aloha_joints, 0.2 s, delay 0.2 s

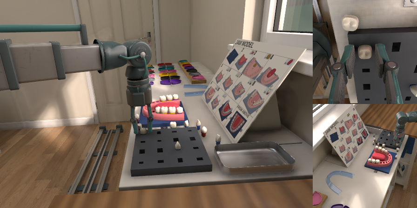R joints 61 87 69 68 0 -87 119, 342 -520 43, 0 0 -100, 1 -100 0, 31. Torso joints 610. Base. Camera -227 -573 338, 93 1 -36, -1 -100 -6
[1.058, 1.522, 0.069, 0.068, -0.003, -1.522, 2.078, 0.32, 0.610, 0.000, 0.000, 0.000]

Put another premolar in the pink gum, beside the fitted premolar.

[1.058, 1.522, 0.068, 0.068, -0.003, -1.522, 2.077, 0.00, 0.610, 0.000, 0.000, 0.000]
